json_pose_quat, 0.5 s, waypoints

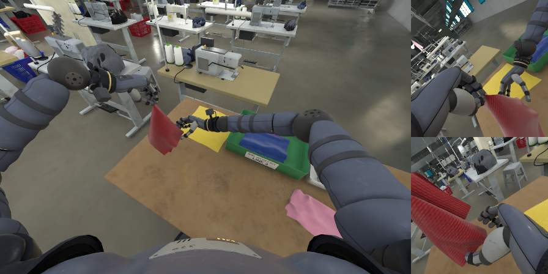R 563 124 154, -37 83 -42, 91 41 0, 73, tips 16 3 124, 21 90 125, 4 91 125, -13 89 122, -27 91 108. L 541 200 342, 19 -20 -96, -67 69 -28, 0, tips 15 -45 122, 21 -58 125, 4 -56 123, -12 -55 122, -28 -57 109. Base. Head 0 52. Camera 125 0 666, 61 0 -79, 0 -100 0
{"right": {"position": [0.563, 0.124, 0.154], "rotation": [0.452, -0.459, -0.707, -0.292], "gripper": 0.073, "thumb": [0.016, 0.003, 0.124], "index": [0.021, 0.090, 0.125], "middle": [0.004, 0.091, 0.125], "ring": [-0.013, 0.089, 0.122], "little": [-0.027, 0.091, 0.108]}, "left": {"position": [0.541, 0.200, 0.342], "rotation": [0.052, -0.373, 0.917, -0.130], "gripper": 0.000, "thumb": [0.015, -0.045, 0.122], "index": [0.021, -0.058, 0.125], "middle": [0.004, -0.056, 0.123], "ring": [-0.012, -0.055, 0.122], "little": [-0.028, -0.057, 0.109]}, "base": [0.000, 0.000, 0.000], "head": [-0.002, 0.909]}

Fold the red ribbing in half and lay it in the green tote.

{"right": {"position": [0.561, 0.129, 0.153], "gripper": 0.065, "thumb": [0.015, 0.007, 0.124], "index": [0.021, 0.086, 0.125], "middle": [0.004, 0.085, 0.125], "ring": [-0.013, 0.086, 0.122], "little": [-0.027, 0.088, 0.109]}, "left": {"position": [0.541, 0.199, 0.342], "rotation": [0.052, -0.377, 0.916, -0.130], "thumb": [0.017, -0.056, 0.117], "index": [0.020, -0.050, 0.122], "middle": [0.004, -0.055, 0.123]}}
